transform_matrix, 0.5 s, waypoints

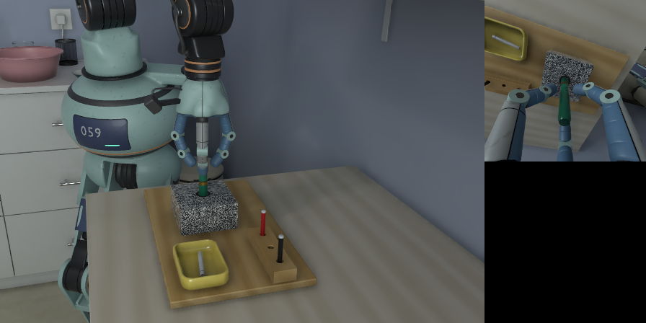R 371 353 124, 0 0 -100, -97 -25 0, 30, tips 0 -23 147, 20 12 146, -20 11 146. Base. Camera 1126 563 446, -91 -17 -38, -19 98 2
matrix: 0.248 -0.969 0.001 0.371 -0.969 -0.248 -0.004 0.353 0.005 0.000 -1.000 0.124; gripper: 0.030; thumb: 0.000 -0.023 0.147; index: 0.020 0.012 0.146; middle: -0.020 0.011 0.146
base: 0.000 0.000 0.000

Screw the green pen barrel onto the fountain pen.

matrix: 0.433 -0.901 0.002 0.371 -0.901 -0.433 -0.004 0.353 0.005 0.000 -1.000 0.123; gripper: 0.023; thumb: 0.000 -0.018 0.147; index: 0.016 0.010 0.146; middle: -0.016 0.009 0.146
